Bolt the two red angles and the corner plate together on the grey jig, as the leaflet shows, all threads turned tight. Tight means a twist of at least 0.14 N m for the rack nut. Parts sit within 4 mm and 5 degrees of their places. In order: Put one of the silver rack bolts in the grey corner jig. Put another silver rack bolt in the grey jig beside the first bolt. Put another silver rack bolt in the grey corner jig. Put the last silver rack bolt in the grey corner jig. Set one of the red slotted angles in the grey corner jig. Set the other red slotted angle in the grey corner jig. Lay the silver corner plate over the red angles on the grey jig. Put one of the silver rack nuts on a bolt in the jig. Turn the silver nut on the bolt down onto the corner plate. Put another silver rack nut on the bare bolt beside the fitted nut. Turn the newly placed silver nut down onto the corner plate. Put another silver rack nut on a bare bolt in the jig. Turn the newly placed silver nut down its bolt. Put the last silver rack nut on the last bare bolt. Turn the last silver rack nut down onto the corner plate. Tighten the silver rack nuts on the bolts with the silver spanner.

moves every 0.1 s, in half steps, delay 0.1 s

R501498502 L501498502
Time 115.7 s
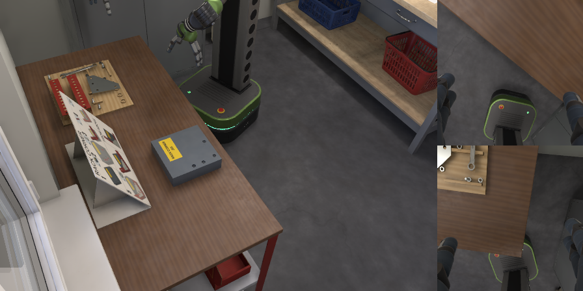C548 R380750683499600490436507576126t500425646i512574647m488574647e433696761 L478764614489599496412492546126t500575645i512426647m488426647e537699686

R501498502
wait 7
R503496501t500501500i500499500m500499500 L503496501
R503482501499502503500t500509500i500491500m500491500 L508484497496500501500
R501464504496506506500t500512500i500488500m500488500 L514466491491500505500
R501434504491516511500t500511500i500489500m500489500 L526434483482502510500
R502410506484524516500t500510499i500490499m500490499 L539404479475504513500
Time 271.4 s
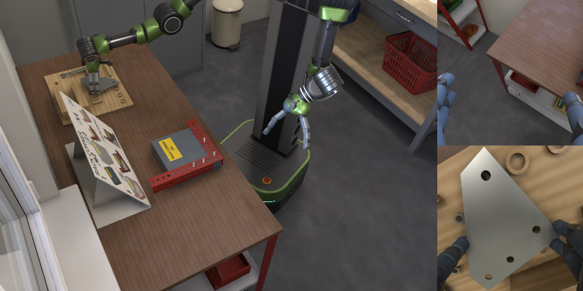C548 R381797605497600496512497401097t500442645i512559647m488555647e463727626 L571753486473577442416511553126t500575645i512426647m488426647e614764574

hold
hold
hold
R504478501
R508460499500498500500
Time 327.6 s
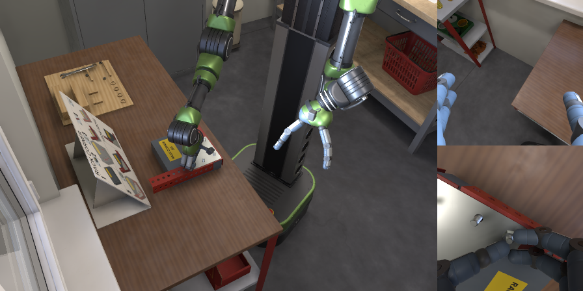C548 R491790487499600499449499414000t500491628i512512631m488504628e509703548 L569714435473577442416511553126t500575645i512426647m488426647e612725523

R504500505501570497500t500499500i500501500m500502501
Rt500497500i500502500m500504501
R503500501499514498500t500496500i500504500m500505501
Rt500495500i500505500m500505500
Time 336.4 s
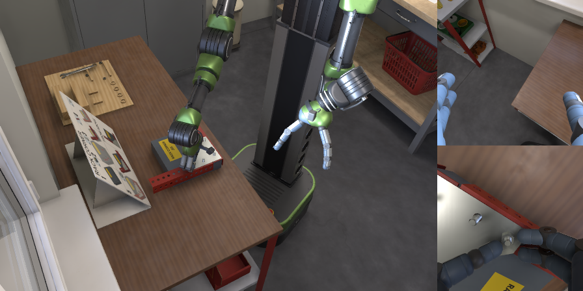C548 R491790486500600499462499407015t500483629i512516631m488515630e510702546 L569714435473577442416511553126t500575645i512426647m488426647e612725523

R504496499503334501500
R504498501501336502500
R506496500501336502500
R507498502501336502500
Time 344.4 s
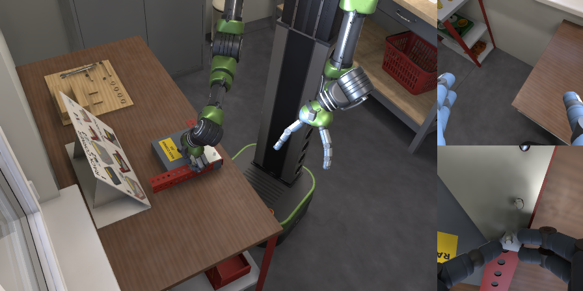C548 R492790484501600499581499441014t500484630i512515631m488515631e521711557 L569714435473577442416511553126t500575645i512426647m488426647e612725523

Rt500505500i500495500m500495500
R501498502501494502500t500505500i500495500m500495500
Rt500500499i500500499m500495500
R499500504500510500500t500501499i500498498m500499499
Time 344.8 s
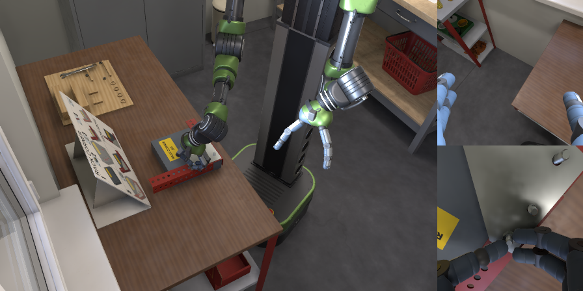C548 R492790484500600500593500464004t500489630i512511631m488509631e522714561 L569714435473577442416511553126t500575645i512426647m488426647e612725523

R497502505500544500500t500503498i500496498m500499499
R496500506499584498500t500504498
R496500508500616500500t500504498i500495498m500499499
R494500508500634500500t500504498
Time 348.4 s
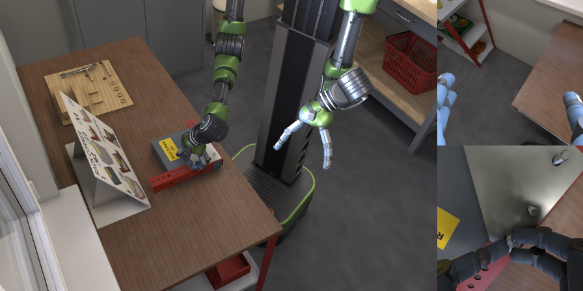C548 R492790485500600500593500464001t500490630i512512632m488506631e522714561 L569714435473577442416511553126t500575645i512426647m488426647e612725523

R496500506500616500500t500508495i500492496
R494500508500634500500m500496498
R497500509500640500500m500498499
R497500509502642499500t500507496
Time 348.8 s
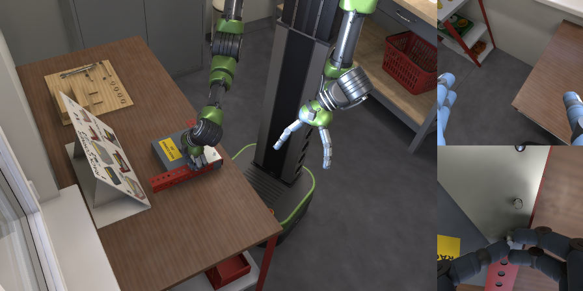C548 R491790485500600499565499424000t500491629i512512631m488504628e519709553 L569714435473577442416511553126t500575645i512426647m488426647e612725523

R499500511502642499500
R499498511501642497500
R501498510501644497500
R503498509501644497500
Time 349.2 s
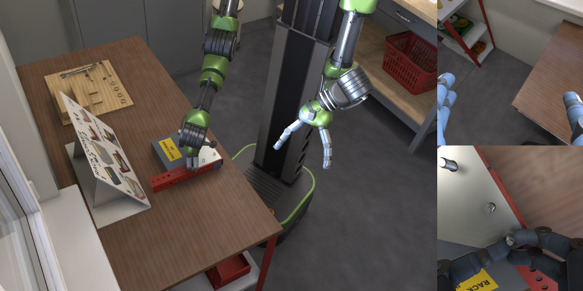C548 R491790486500600499497499400000t500491629i512512631m488503628e513702546 L569714435473577442416511553126t500575645i512426647m488426647e612725523

R503498509501644497500
R505498509501636497500t500505497i500493496
R504498507501604497500t500502499i500498499
R504498505501564497500t500499500i500501500m500501500
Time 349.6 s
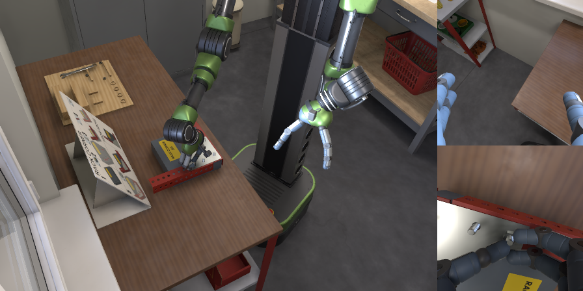C548 R491790487499600499438499422000t500491629i512512631m488503628e508705551 L569714435473577442416511553126t500575645i512426647m488426647e612725523

Rt500498500i500502500m500502500
Rt500496500i500504500m500504500
Rt500495500i500505500m500505500
Rt500495501i500503500m500509502
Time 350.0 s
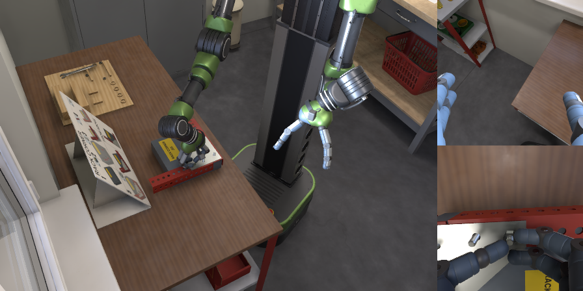C548 R492790487500600500414500449003t500489629i512514632m488505627e508707554 L569714435473577442416511553126t500575645i512426647m488426647e612725523

Rt500496500i500501499m500508502
Ri500499499m500507502
R499498503500494500500t500499500
R498500501498460501500m500502501
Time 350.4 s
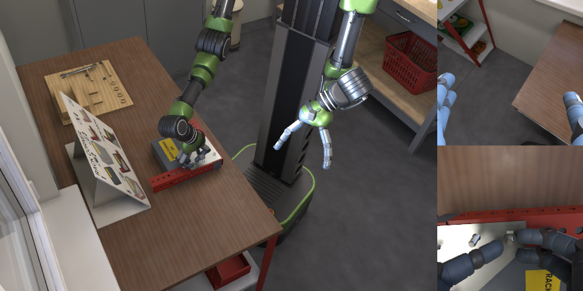C548 R492790487500600500414500449013t500484629i512516631m488512629e508707554 L569714435473577442416511553126t500575645i512426647m488426647e612725523

R496500499498420501500m500501501
R497498497500386500500
R497498497500368500500
R499496496502362499500
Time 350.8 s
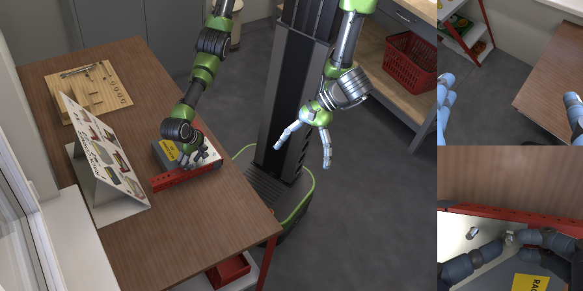C548 R491791487500600499427500432014t500484629i512516631m488515630e508704550 L569714435473577442416511553126t500575645i512426647m488426647e612725523

R501496497502360499500
R503496497501358502500
R503496497501358502500
R504498499501358502500
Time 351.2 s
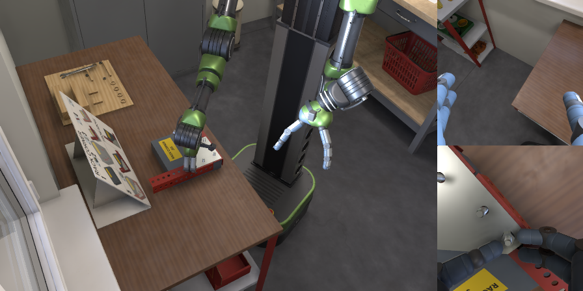C548 R491790486501600499498499400015t500484629i512516631m488515630e512702546 L569714435473577442416511553126t500575645i512426647m488426647e612725523

R504498499501358502500
R504498501501358502500
R504498501501366502500t500504500i500496500m500496500
R503496503501402502500t500505500i500495500m500495500
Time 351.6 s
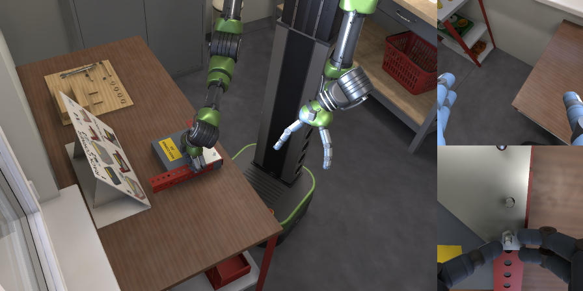C548 R491790484501600499566499425015t500484629i512516631m488515630e519709553 L569714435473577442416511553126t500575645i512426647m488426647e612725523

R503496503501442502500t500505500i500495500m500495500
R501498504501476502500t500505500i500495500m500495500
R501500504501494502500t500505500i500499500m500495500
R499500503500502500500t500501500m500495500
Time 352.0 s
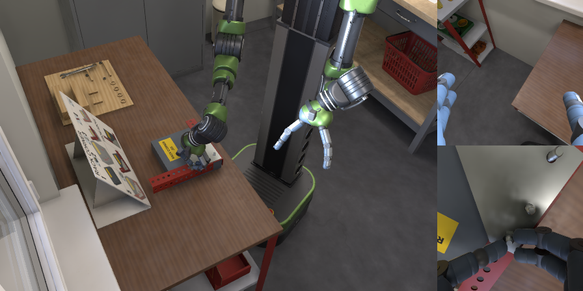C548 R492790485501600500591500459004t500489629i512511631m488510631e522714560 L569714435473577442416511553126t500575645i512426647m488426647e612725523

R499500503500512500500i500498499m500500499
R497500503500552500500t500503498i500496498m500499499
R496500506500598500500t500506496i500493497m500498498
R494500508500636500500t500508495i500492496m500496498
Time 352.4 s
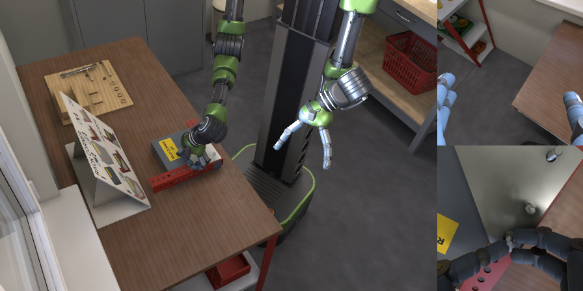C548 R492790485500600500590500457002t500490629i512512631m488507630e522713559 L569714435473577442416511553126t500575645i512426647m488426647e612725523

R495498510500654500500
R497498511502662499500
R497498511502666499500
R500498513502668499500i500491495
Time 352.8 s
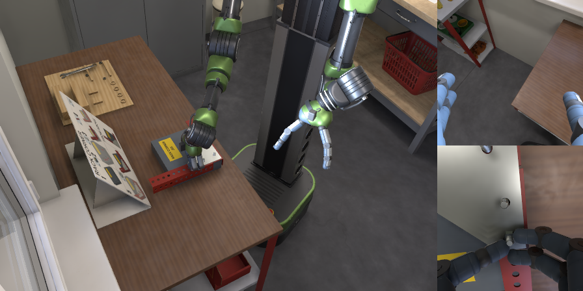C548 R491790485500600499545499411000t500491629i512512632m488504628e516705549 L569714435473577442416511553126t500575645i512426647m488426647e612725523

R502498512502668499500
R506498511501668497500
R509498510501660496500t500505497i500494497
R513498506501620496500t500502499i500499500
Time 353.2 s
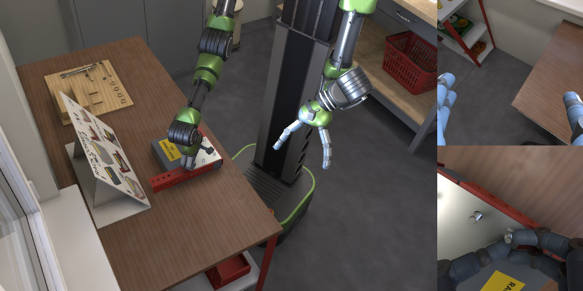C548 R490790487499600499452498412000t500491629i512511630m488503628e509703548 L569714435473577442416511553126t500575645i512426647m488426647e612725523

R511496503501574496500t500498501i500502501m500501500
Rt500496501i500504501m500502500
R509496497499506498500t500494501i500505501m500504500
R507498496500462500500t500493501i500505500m500505500
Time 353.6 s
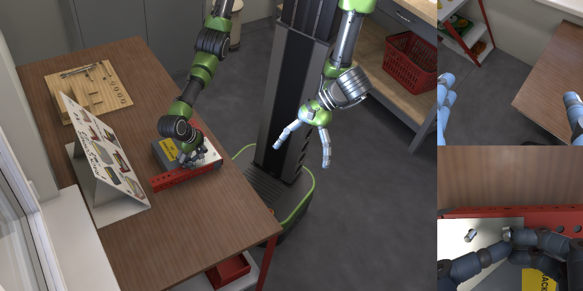C548 R490791488500600500416500446000t500493628i512511631m488504628e508707554 L569714435473577442416511553126t500575645i512426647m488426647e612725523

R501498496500420500500t500494501i500503500m500509502
R497498497500386500500i500501500m500508502
R497498497500368500500m500506502
R497498499500362500500
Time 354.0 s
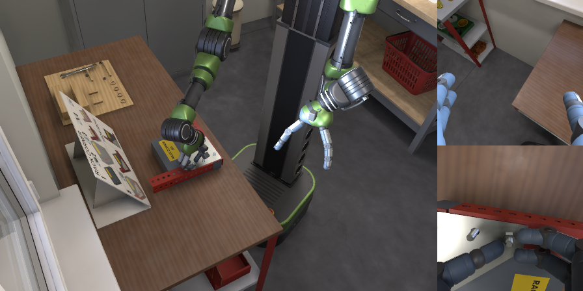C548 R491790487500600500433500425012t500484629i512516631m488512629e508704550 L570714435473577442416511553126t500575645i512426647m488426647e613725523

R499496498500360500500t500499500m500502501
R501496497500360500500
R503496497501360502500
R504498499501360502500
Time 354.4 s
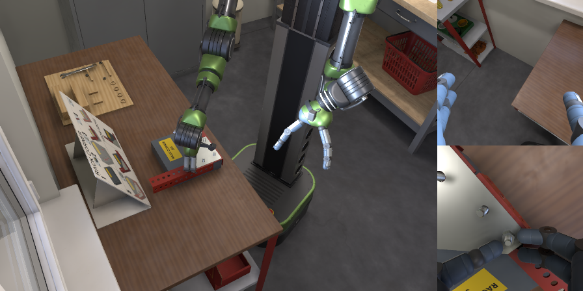C548 R491791486500600499490499401015t500483630i512516631m488515630e512702546 L569714435473577442416511553126t500575645i512426647m488426647e612725523

R504498499501358502500
R504498501501358502500
R504496501501366504500t500504500i500495500m500496500
R503496503501402504500t500505500m500495500
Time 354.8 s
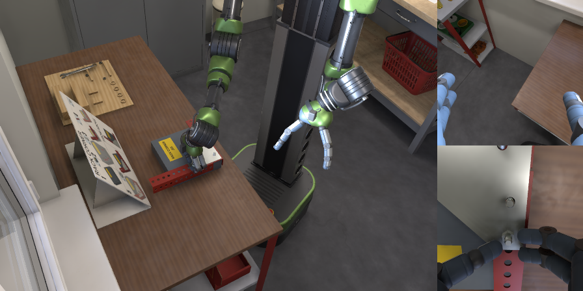C548 R491790484501600499566498425015t500483629i512516631m488515631e519709553 L569714435473577442416511553126t500575645i512426647m488426647e612725523

Rt500505500i500494500m500495500
R501498504t500505500i500494499m500495500
R501500504500494500500t500505500i500499499m500495500
R499500503500502500500t500505500m500495500
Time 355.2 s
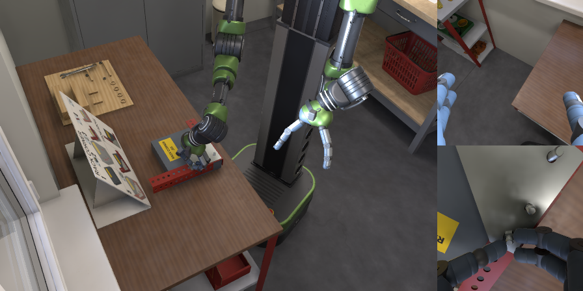C548 R492790485500600500591500458006t500488629i512512632m488511631e522714560 L569714435473577442416511553126t500575645i512426647m488426647e612725523

R499500503500512500500t500501499i500497498m500499499
R499500503500552500500t500503497i500494497m500499498
R497500505500596500500t500506495i500491496m500497497
R496500506500636500500
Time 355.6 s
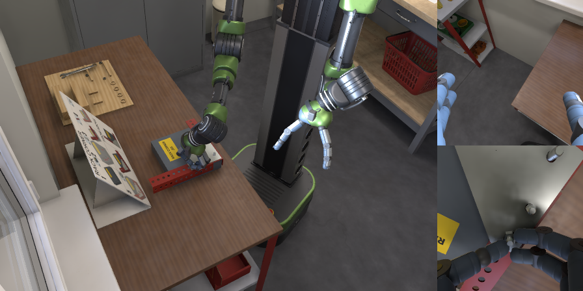C548 R492790485500600500589500454002t500490630i512512631m488507630e522713559 L569714435473577442416511553126t500575645i512426647m488426647e612725523

R494498508500656500500t500508495m500497498
R494500508500664500500t500507496
R492498507502668499500
R492498507502668499500i500492496
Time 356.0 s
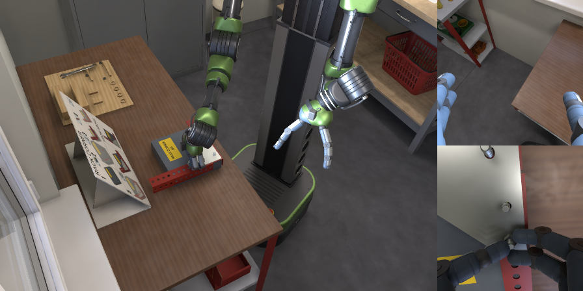C548 R492790486501600499536499407000t500491628i512511631m488503627e516705549 L570714435473576442416511553126t500575645i512426647m488426647e612725523

R492498507502670499500
R492498507502670499500
R492496509504662499500
R492496509503622497500t500502499i500499498m500503501
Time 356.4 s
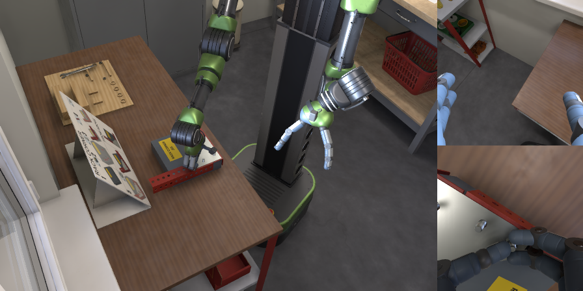C548 R493791486499600499452499412000t500492627i512507630m488503627e510703548 L570714435473577442416510553126t500575645i512426647m488426647e612725523

R492496509501576497500t500496501i500506500m500508502
Rt500492502i500510501m500512503
Rt500492502i500511502
R500498506499506498500t500493502i500509502
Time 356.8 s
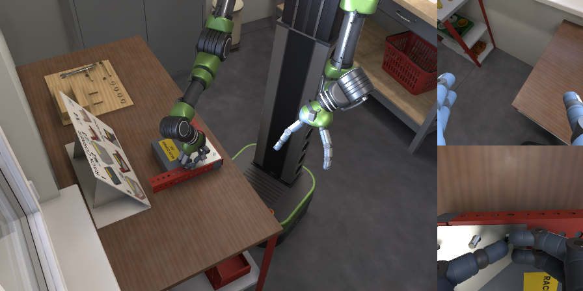C548 R492790487499600500415500447004t500488628i512509629m488510629e508707554 L569714435473577442416511553126t500575645i512426647m488426647e612725523

R501498504t500497501i500507502
Ri500502501
Rt500501500i500499500
hold
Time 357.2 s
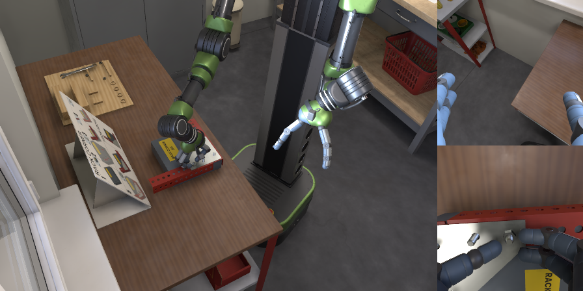C548 R491790488500600500414500450017t500482630i512518631m488515630e508708555 L569714435473577442416511553126t500575645i512426647m488426647e612725523

hold
R498498501500458500500
R496498499500416500500
R497498497500378500500
